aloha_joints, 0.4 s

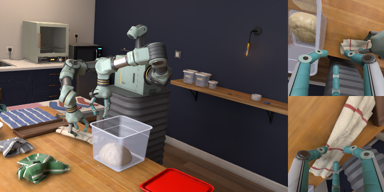R joints 92 -2 -117 63 -90 103 9, 465 13 945, -39 -12 -91, -87 -26 41, 48, tips 0 -32 146, 28 16 146, -27 16 146. L joints 126 35 -126 115 -91 79 0, 438 178 1091, -1 1 -100, 71 -70 -1, 49, tips 0 32 147, 28 -16 147, -28 -16 147. Torso joints 436. Base. Camera 1332 1321 1579, -70 -67 -25, -70 70 9
[2.191, 0.602, -2.196, 2.012, -1.580, 1.387, -0.005, 0.34, 0.000, 0.032, 0.147, 0.028, -0.016, 0.147, -0.028, -0.016, 0.147, 1.613, -0.040, -2.039, 1.101, -1.572, 1.795, 0.153, 0.34, 0.000, -0.032, 0.146, 0.028, 0.016, 0.146, -0.027, 0.016, 0.146, 0.436, 0.000, 0.000, 0.000]

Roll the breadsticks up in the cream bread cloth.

[2.191, 0.602, -2.197, 2.013, -1.580, 1.387, -0.005, 0.34, 0.000, 0.032, 0.147, 0.028, -0.016, 0.147, -0.028, -0.016, 0.147, 1.620, -0.014, -2.030, 1.148, -1.585, 1.757, 0.192, 0.27, 0.000, -0.027, 0.146, 0.025, 0.014, 0.146, -0.024, 0.014, 0.146, 0.436, 0.000, 0.000, 0.000]
